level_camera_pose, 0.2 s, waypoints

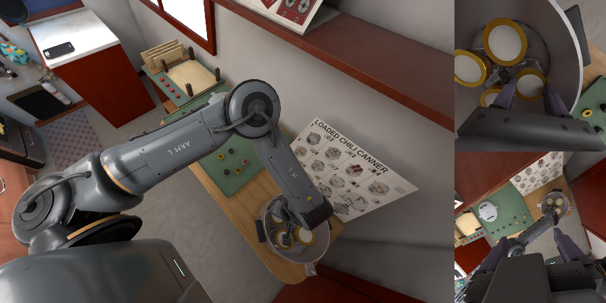R 221 44 126, 5 98 19, 41 16 -90, 94. L 214 680 50, 0 100 0, -87 0 49, 55. Base. Head 47 63. Camera 790, 0 89 46, 100 0 0
R555511281505598519541516410094 L554670263500600500413500549055 B500500500 E500500

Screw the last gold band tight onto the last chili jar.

L553670263500600500412500548055
